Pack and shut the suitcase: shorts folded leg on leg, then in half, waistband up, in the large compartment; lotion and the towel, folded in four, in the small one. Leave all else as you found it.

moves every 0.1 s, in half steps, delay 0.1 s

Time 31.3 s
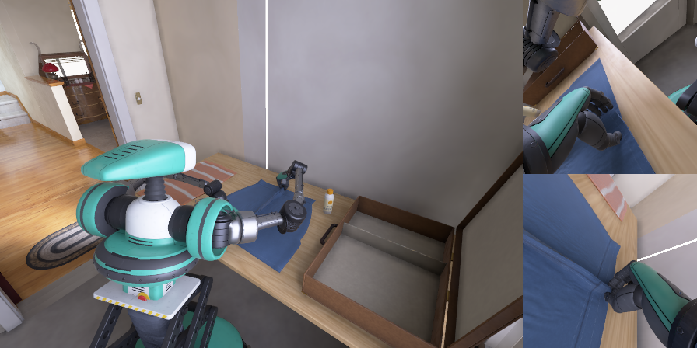C530 R530693538515597519428498569000t514544622i517559626m503553624r487551622l472552609e526654433 L466693452501600500421501562047t514483624i521422625m504420625r487423622l472421609e371641503

Lt502485497i500508499m500505499r500502500l500502500
Lt502487498i500508499m500506499r500503500l500503500
Lt501489498i500508499m500506500r500504500l500504500
Lt500496500r500505500l500504500
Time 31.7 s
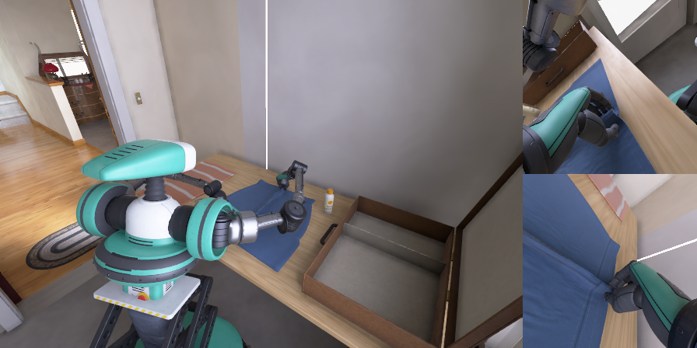C530 R530693538515597519428498569000t514544622i517559626m503553624r487551622l472552609e526654433 L466694452501600499421501562027t516469622i521428624m504425624r487426622l472425609e371641503

Lm500503500r500505500l500504500
Lt500501501i500502500r500504500l500504500
Lt500499500i500503500m500503500r500503500
Lt500500501r500502500l500502500
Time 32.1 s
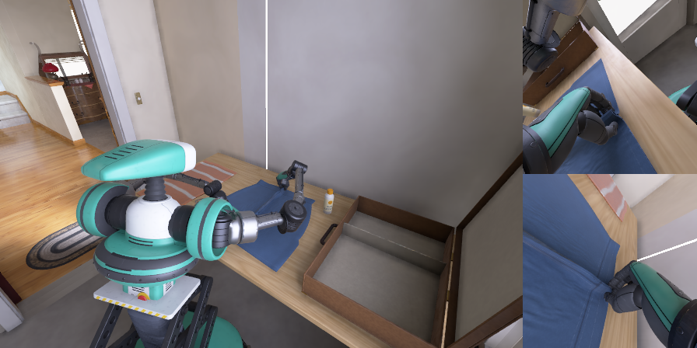C530 R530693538515597519428498569000t514544622i517559626m503553624r487551622l472552609e526654433 L466694452501600499421501562020t516466622i521432624m504429624r487432622l472430609e371641503

Lt501495499i500505500m500504500r500502500l500502500
Lt501491498i500507499m500505500r500502500l500502500
Lt502484495i500510498m500506499r500502500l500503500
Lt502486495i500510498m500506499r500503500
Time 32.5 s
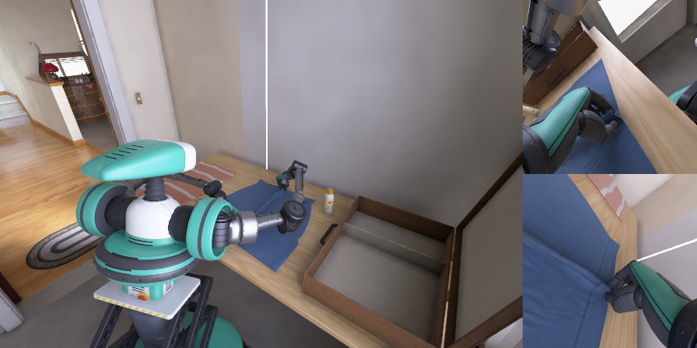C530 R530693538515597519428498569000t514544622i517559626m503553624r487551622l472552609e526654433 L466693452501600499421501562012t516462622i521436624m504433624r487435622l472433609e371641503

Lt502485494i499511497m500506499r500504500l500503500
Lt502488495i499510497m500505499l500503500
Lt502483492i499513495m501507498r500503500l501503500
Li500513496
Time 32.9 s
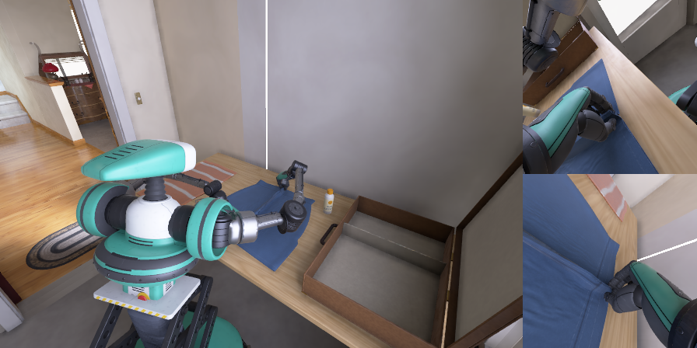C530 R530693538515597519428498569000t514544622i517559626m503553624r487551622l472552609e526654433 L466693452501600499421501562005t515458621i521438624m504437624r487438622l472437609e371641503

Lt503479490i500515495m500507498r500502500l500502500
Lt503478489i499516494
Lt503477489i499517494m500508498r500503499l500502500
Lm501508497
Lt504477488
Lt504476488i499518494m500509497r500503500l500501500
Li499518493l500501500
Ll500501500
Lt504475487i499519493l500502500
Lm501509496r501502499
hold
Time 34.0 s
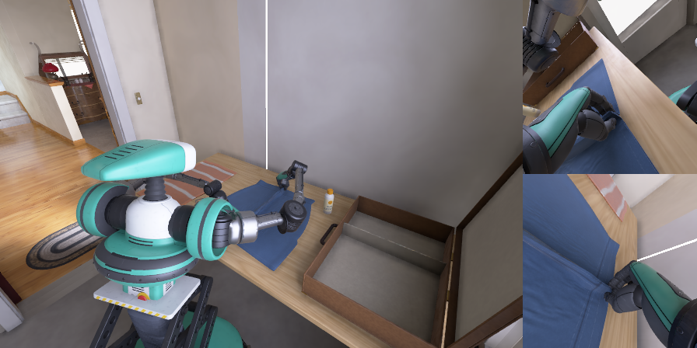C530 R530693538515597519428498569000t514544622i517559626m503553624r487551622l472552609e526654433 L466693452501600499421501562003t516457621i521439625m504439625r487442622l472442610e371641503

Lr500503499
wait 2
R502506500
R502500498 L498498500e500490500
R500490498r500499500 L498488498
R501476496500500498500 L498474498m500509497
